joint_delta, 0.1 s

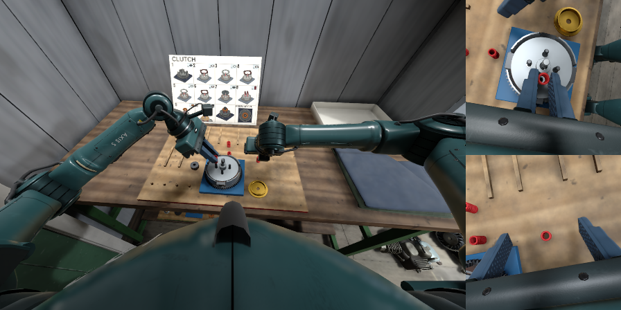R joints 80 33 -97 112 -136 80 90, 494 -101 72, 53 -4 -84, -7 -100 0, 89. L joints 51 35 -48 108 -97 86 -35, 427 60 125, -4 -55 -84, -100 7 0, 15. Torso joints 371. Base. Head 0 49. Camera 107 0 496, 66 0 -75, 0 -100 0

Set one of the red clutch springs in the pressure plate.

R497499498498496498501460 L490500495492495492490495 B500500500 E500500
